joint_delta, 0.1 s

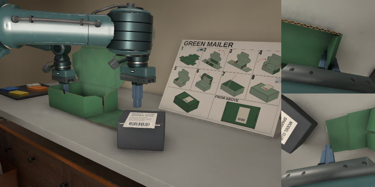R joints 86 52 -90 95 88 -87 43, 487 -273 933, 0 1 -100, 1 100 1, 0. L joints 89 32 -103 92 89 -76 58, 485 133 884, 0 -1 -100, 4 100 -1, 8. Torso joints 395. Base. Camera -121 -818 1159, 73 64 -23, 66 -75 0

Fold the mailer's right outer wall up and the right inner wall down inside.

R494505498499495506492500 L496502500497502503496496 B500500500
